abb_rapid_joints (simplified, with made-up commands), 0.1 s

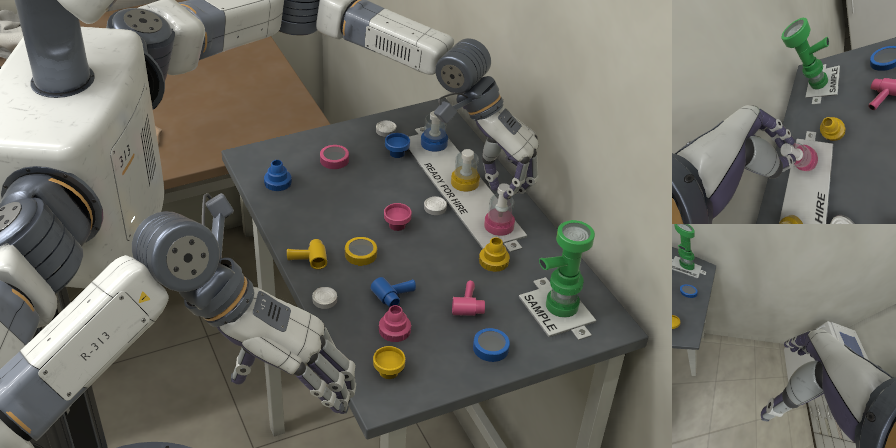R joints 117 88 -85 135 86 -86 47, 400 -330 319, 0 0 -100, 100 0 0, 96, tips 15 -12 123, 21 106 124, 4 106 125, -13 107 122, -28 104 102. L joints 73 57 -80 84 80 -48 5, 644 317 96, -2 -3 -100, -92 39 1, 14, tips 14 -29 124, 24 -56 126, 6 -60 125, -10 -43 56, -22 -41 51. Torso joints 737. Base. Camera 561 -1046 1186, -11 74 -66, 99 14 -1
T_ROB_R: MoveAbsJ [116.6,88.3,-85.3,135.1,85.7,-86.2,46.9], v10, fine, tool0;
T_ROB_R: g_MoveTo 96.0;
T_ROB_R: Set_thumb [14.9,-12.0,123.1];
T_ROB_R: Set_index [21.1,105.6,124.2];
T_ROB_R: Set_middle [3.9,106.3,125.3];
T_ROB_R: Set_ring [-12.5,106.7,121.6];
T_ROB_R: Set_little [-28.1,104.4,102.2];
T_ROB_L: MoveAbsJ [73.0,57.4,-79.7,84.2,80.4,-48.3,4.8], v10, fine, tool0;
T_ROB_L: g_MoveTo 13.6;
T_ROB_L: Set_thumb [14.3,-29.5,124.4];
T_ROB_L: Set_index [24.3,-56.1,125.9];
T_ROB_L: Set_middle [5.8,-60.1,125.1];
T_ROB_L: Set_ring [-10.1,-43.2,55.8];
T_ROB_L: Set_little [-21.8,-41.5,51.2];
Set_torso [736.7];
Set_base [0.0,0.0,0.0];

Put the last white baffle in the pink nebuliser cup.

T_ROB_L: MoveAbsJ [72.4,57.2,-79.8,83.9,80.1,-47.6,4.7], v40, fine, tool0;
T_ROB_L: g_MoveTo 0.0;
T_ROB_L: Set_thumb [18.2,-42.6,121.4];
T_ROB_L: Set_index [22.0,-46.6,122.2];
T_ROB_L: Set_middle [5.7,-55.4,123.1];
T_ROB_L: Set_ring [-10.2,-43.5,55.6];
T_ROB_L: Set_little [-21.4,-41.5,51.2];
